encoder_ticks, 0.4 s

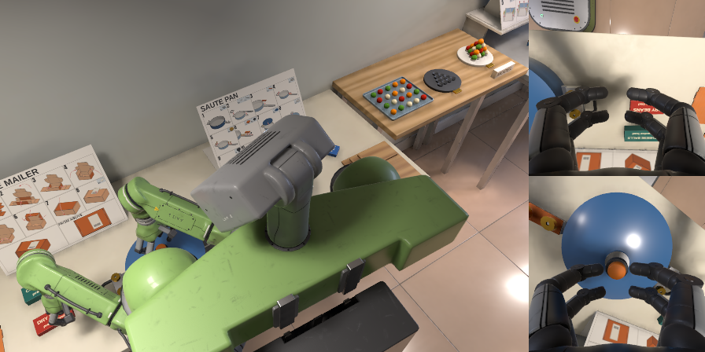R joints -45 29 35 45 125 141 45, 472 192 971, 0 0 -100, -57 82 0, 32, tips 18 -24 131, 18 24 131, -18 24 131, -18 -24 131. L joints 40 -20 78 55 120 148 -6, 388 457 958, 0 0 -100, -7 100 0, 23, tips 18 20 130, 18 -19 131, -18 -18 130, -18 19 130. Torso joints 757. Base. Camera -247 170 2041, 58 -27 -77, -46 -89 -3
1538,2381,2443,2565,3475,3650,2562,32,18,-24,131,18,24,131,-18,24,131,-18,-24,131,2505,1821,2931,2676,3411,3733,1978,23,18,20,130,18,-19,131,-18,-18,130,-18,19,130,757,0,0,2048

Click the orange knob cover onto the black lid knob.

1579,2098,2730,2636,3331,3827,2377,59,18,-37,138,18,38,139,-18,38,139,-18,-38,139,2505,1820,2932,2677,3411,3733,1977,40,19,29,131,18,-28,130,-18,-28,130,-18,28,130,757,0,0,2048
